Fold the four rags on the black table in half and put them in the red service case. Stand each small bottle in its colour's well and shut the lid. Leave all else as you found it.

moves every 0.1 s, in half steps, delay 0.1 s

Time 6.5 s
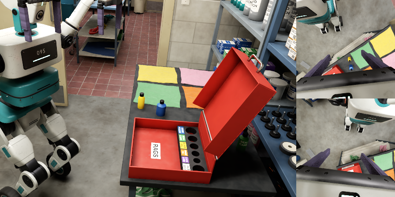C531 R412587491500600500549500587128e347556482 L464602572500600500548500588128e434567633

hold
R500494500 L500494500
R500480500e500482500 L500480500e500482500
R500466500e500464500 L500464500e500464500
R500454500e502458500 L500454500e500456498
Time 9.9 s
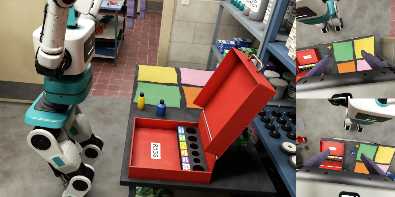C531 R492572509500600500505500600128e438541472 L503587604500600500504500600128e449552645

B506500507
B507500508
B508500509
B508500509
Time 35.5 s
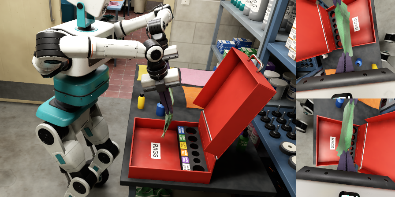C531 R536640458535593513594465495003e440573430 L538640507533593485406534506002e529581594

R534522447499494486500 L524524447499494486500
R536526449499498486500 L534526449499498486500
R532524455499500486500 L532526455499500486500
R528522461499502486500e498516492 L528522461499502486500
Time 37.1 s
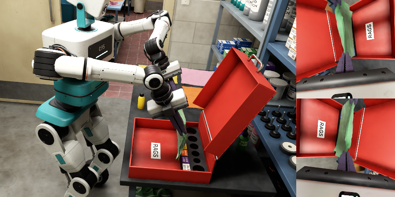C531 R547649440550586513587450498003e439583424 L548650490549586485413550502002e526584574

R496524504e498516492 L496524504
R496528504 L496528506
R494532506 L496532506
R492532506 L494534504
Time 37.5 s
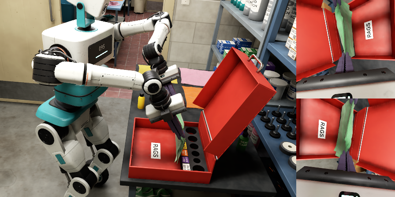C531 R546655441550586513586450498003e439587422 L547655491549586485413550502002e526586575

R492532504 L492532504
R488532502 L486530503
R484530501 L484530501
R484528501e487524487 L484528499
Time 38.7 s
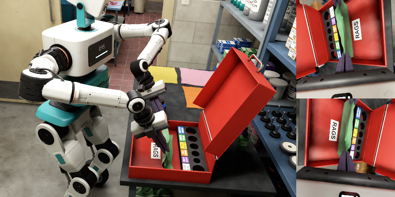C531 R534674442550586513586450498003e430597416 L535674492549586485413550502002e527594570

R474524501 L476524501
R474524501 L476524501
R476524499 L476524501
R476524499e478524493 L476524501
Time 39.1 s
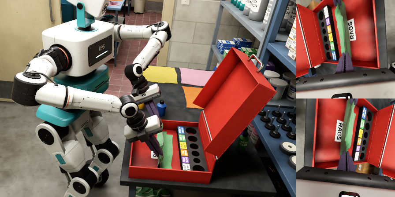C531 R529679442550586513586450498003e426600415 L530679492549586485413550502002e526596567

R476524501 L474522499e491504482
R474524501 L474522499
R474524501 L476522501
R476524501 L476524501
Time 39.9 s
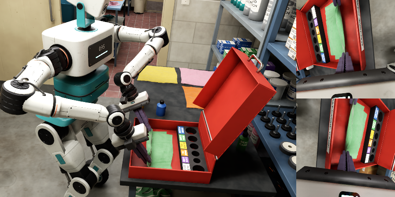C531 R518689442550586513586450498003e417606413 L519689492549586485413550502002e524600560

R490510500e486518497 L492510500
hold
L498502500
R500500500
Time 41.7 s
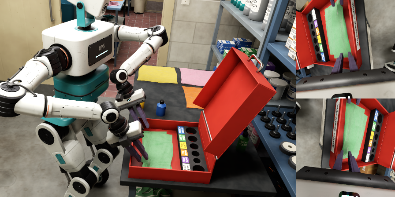C531 R513685443550586513587450498020e411609412 L514685493549586485413550503019e522599559

R493446516500500508500 L495448516500500506500
R497446518502500508500 L497446518500500508500
R499446518502498508500 L497446518500500508500
R499448518500498506500 L497446518502500506500
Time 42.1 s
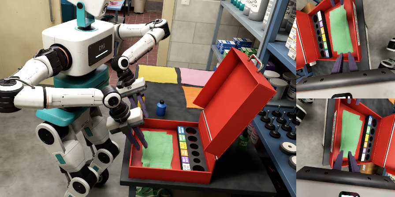C531 R512673446545588513589455498020e410606413 L513673496544588485411545502019e524592564

R499450518500500506500e516472505 L497448516502498506500
R497458514500500506500 L497458514502498506500
R498468510500500504500 L500472510500500504500
R500484504 L500486506
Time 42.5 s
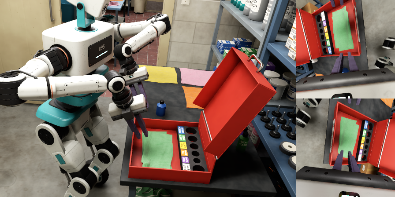C531 R511662450541590513591459499020e413601413 L512662499540590485409541502019e525588571

hold
hold
hold
hold
R502500510500502502500 L508500510500502502500
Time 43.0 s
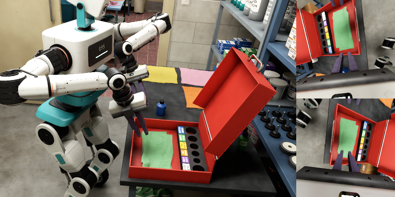C531 R511661450541590513591459498020e414600414 L512661500540590485409541502019e526587572

R503500524502506504500 L513498523502506504500
R506500540502508504500 L520498539502508504500
R508500552502512506500 L528498551502510506500
R509500566502514508500 L533498563502514508500
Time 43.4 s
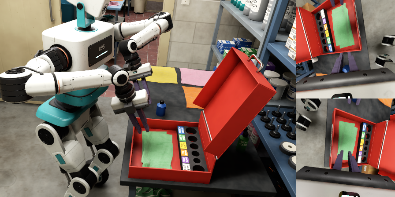C531 R512661457539591512592462494020e418598414 L516661506537591484408539507019e528587579

R511500575502514508500 L537498572502516508500
R511500577502516508500e569462525 L539500574502516508500e512510605
R511498577502516508500e573460533 L537500572504516508500
R511498577504516508500e571466537 L537498570504516508500
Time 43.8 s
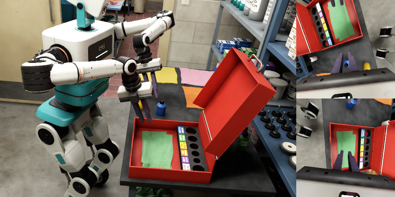C531 R515661473534594509593468482020e432591418 L524661522529594481407533519019e533590601

R511498577504516508500e570472541 L539498570504516510500
R513498577504516508500e570472547 L539498570504516508500
R513498579504516508500 L539498570504516508500
R511496579502516508500 L537500570504516508500
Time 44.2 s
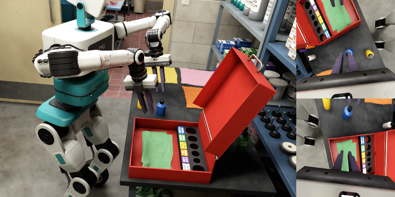C531 R517661490529596507592475470020e448584428 L533660538520596480408526531019e531594623

R511498577502516508500 L537500568502514508500
R511498571504514506500 L533500561502514508500
R509498562504510506500 L530500551504512506500
R506498544502508504500 L522500539504510504500
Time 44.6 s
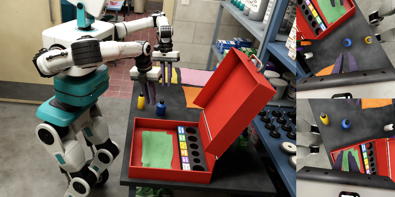C531 R520660507524597505589480459020e462580440 L540660552512597479411519541019e525600639

R505498530502506502500 L515500527502506502500
R503498516 L507500514
Re502496506 L502500504500500500500
R500500500500500500500
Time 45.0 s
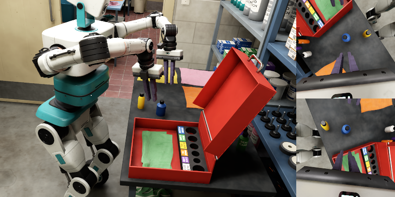C531 R521660512522597505588482456020e467579446 L543660557509597480412518545019e523602644

hold
B500500501
B501500508
B502500521
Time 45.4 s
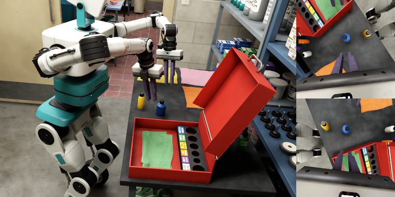C531 R521660513522597505588482456020e467578447 L543660557509597480412518544019e523602644

B504500535
L500500502 B505500548
L500500502 B506501558
R500500502 B507501566
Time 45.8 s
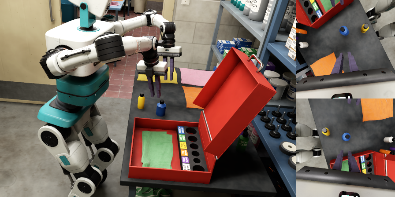C531 R526660524521597508593482467020e479578451 L543660571512597481407518533019e514602653

L500500502 B508500569
B508500570
B507500567
B506501561
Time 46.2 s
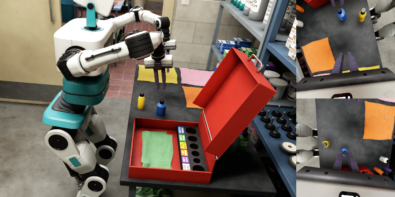C531 R533660545519597512598482488020e502578464 L539660595516597484402518513019e494602669

R500500500 B505501553
B504500541
B503500528
L500500496 B502500513
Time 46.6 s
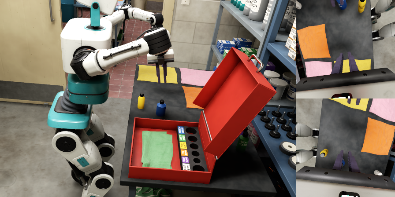C531 R534660561517597514598482502020e517578477 L533660611518597486402518498019e475602678

R500500498
hold
R500500498
hold
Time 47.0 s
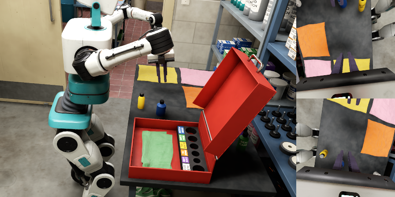C531 R535660562517597515598482503020e519578479 L533660612518597486402518497019e473602679

hold
hold
R512506500500500500523 L512506500500500500523
R526512501500500502500 L526512501500500502500
R542520504 L544520504
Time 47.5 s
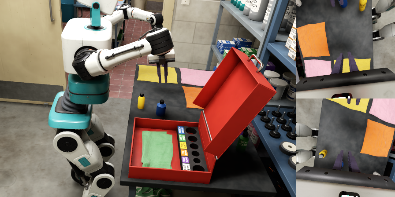C531 R536661562517597515598482503020e519579479 L535661612518597486402517497019e474602678

R554524504500502502500 L558524504500502502500
R566530505500502504500 L570530505500502504500
R576534505500502504500 L578534505500502504500
R578536505500502502500 L582536505500502502500
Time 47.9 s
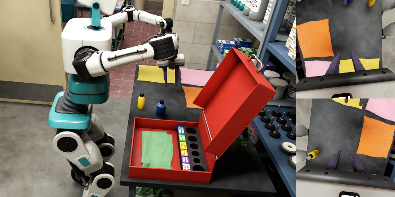C531 R549667563514598514599486503043e523585481 L548667613514598486401514498042e482604674

R578534505500502502500 L582534505500502502500
R578534505502502502500 L580534505500502502500
R576538505502502502500 L580536503500502502500e552512448
R570546505500502502500 L572546503
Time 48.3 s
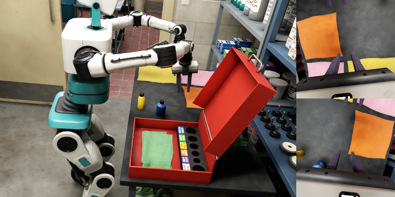C531 R567675564511598514599489501043e526594487 L566675614511598486401511500042e493608665

R562554503 L562554503
R550556500 L552556500
R540552500 L542552500
R530540501 L530542499
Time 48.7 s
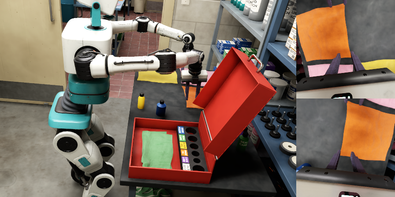C531 R579686565510599514600490501043e528605495 L579687615510598486401510500042e502613654

R520528501 L520528501
R510518500 L510516500
R504510500 L502510500
R500510500 L500512500
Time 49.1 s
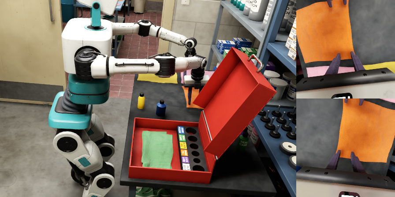C531 R583692565510598514599489500043e528610499 L583693615511598486401511500042e505617650

R500514500 L500514500
R500512500 L500512500
R500508500 L500508500
hold
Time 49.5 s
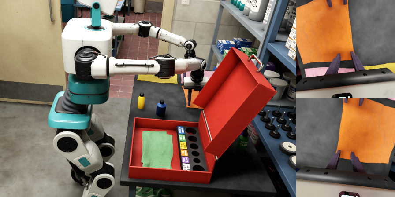C531 R583695565511598514599489500043e528612499 L583695615511598486401511500042e505618649

hold
R494504502 L496504500500500502500
R488504502 L488504500
R482504499 L480504499
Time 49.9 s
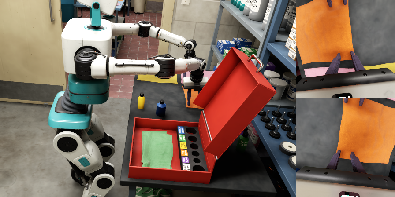C531 R582695565511598514599489500042e528612499 L582695615511598486401511500042e505618649

R474504499 L474504501
R468504499e501482482 L468504503
R464504501 L464504503
R462504500 L464504503
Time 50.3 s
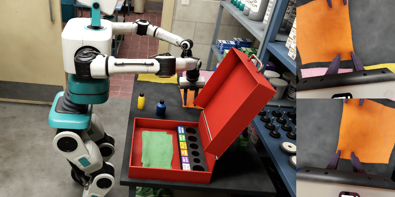C531 R576695565511598514599489500042e529609496 L576695615511598486401511500042e502617654

R464504501 L462504500
R464504501 L462504500
R464504501 L462504502
R462504500 L462504502
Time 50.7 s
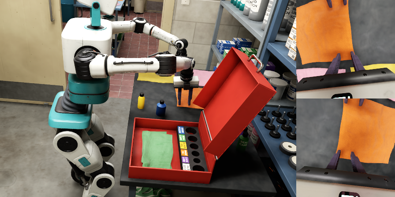C531 R569695565511598514599489500042e529606492 L568695615511598486401511500042e497616661

R462504500 L462504500
R462504498 L462504500
R464504499 L462504502
R464504501 L462504502
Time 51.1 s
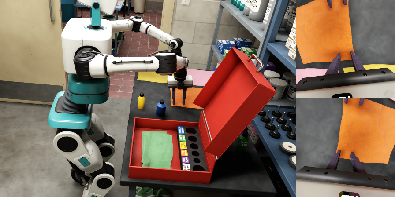C531 R561695565511598514599489500042e528604490 L560695615511598486401511500042e493616666

R464504501 L464504503
R466504499 L466504503
R470504499 L470504501e483490515
R478504499 L476504501e488494509
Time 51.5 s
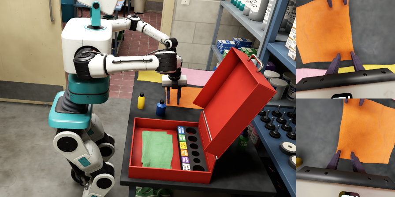C531 R553695565511598514599489500042e528602488 L553695615511598486401511500042e488616670

R486504499 L484504501e492498508
R492504500 L492504502
L496504500
hold
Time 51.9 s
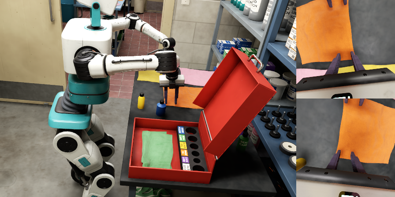C531 R551695565511598514599489500042e528601488 L551695615511598486401511500042e486614671

L498504500
R500502500 L498502500
R504492498 L504492500
R510482498 L512482500
R528476499500500504500 L528476497500500504500
R544480500500500508500 L544480498500500508500
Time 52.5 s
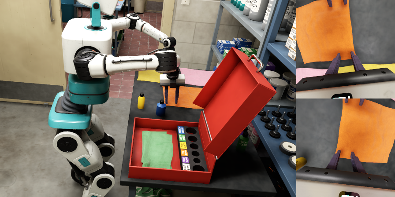C531 R552693565511598514599489500043e528600487 L552693615510598486401511500042e487614671

R554488498502500510500 L556488498500500510500
R558494498502500512500 L558494498502500510500
R558502498500500510500 L558502498502500508500
R554510498 L556508498500500506500
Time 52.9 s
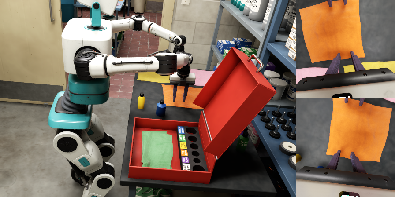C531 R563690565503599515600497500043e528604490 L563690615503599486400503500042e496613662

R544512500500500502500 L544512500500500502500
R532512499 L530512499
R516512499 L516512501
R506510500 L506510502
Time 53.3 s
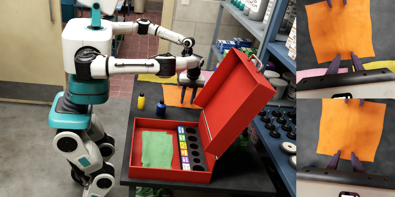C531 R572692565499599514600501501043e529610496 L573692614500599486400500501042e504616652

R502512500 L502514500
R500516500 L500516500
R500516500 L500514500
R500510500 L500510500
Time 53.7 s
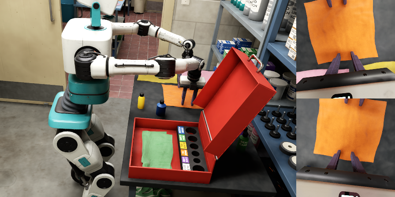C531 R573695565500599514600500501043e529612497 L573695614500599486400500500042e504617651

R500506500
hold
hold
R500506500500500500491 L500506502500500500491
hold
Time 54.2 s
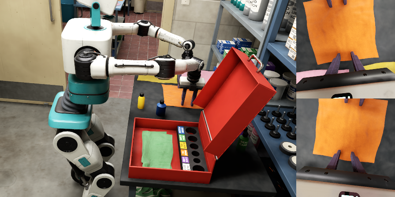C531 R573696565500599514600500500043e529612497 L573696614500599486400500500042e504618651

hold
R500506500500500500491
hold
L500506500500500500493
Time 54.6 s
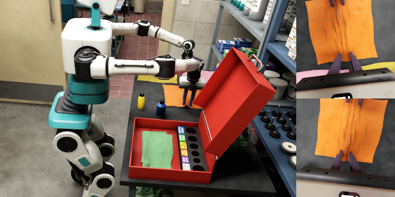C531 R573696565500599514600500501026e529612497 L573696615500599486400500500033e504618651

hold
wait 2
R502506500500500500503
hold
hold
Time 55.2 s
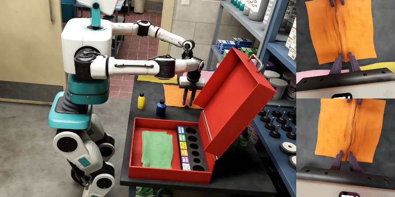C531 R573696565500599514600500501028e529612497 L573696614500599486400501500027e504618651

R500506500500500500497
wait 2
R500506500500500500492 L502506500500500500491
hold
R500506498500500500491
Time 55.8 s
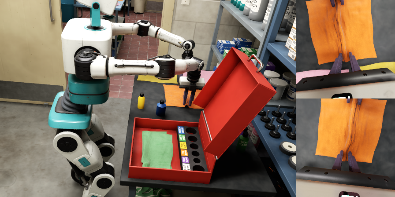C531 R573696565500599514600500501021e529612497 L573696614500599486400500500027e504618651

hold
L500506502500500500495
hold
hold
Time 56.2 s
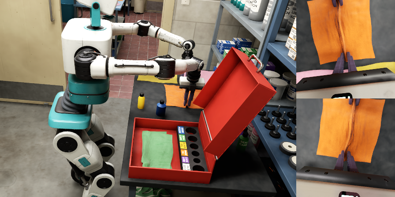C531 R573696565500599515600500501013e529612497 L573696614501599486400501500013e504618651

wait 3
R502506500500500500495 L500506502500500500494
hold
R500506498498500500495
R500506498498500500496
R502506500500500500497 L500506502500500500497
R502506500
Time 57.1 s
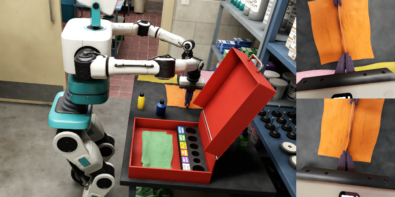C531 R573696565500599514600499501003e529612497 L573696614501599486400501500005e504618651

L500506500500500502497
hold
hold
hold
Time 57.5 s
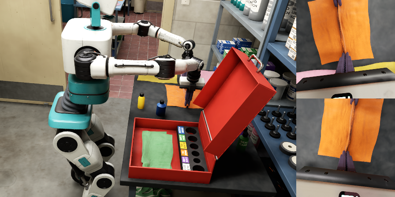C531 R573696565500599514600500501003e529612497 L573696614500599486400500500002e504618651

R500496500 L498496502
R500484500 L498486502
R498468500e498472496 L498468500
R496454498e500468498 L498454500
R498444498 L496446500
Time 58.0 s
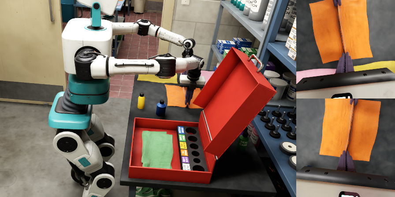C531 R573692565500599514600499501003e529609496 L573692615500599486400500500002e504616652

R496440500 L496440500
R496438500 L496438502
R496438500 L496436500
R494438500 L494438500
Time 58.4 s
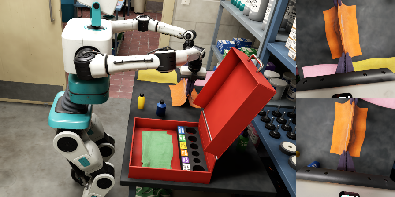C531 R572679565501599515600499500003e528602495 L572679615500599486400500500002e503610653

R492440500 L490440500
R484444501 L484446501500500498500
R474450501500500498500 L476450501
R464456501500500496500 L462456500500500496500
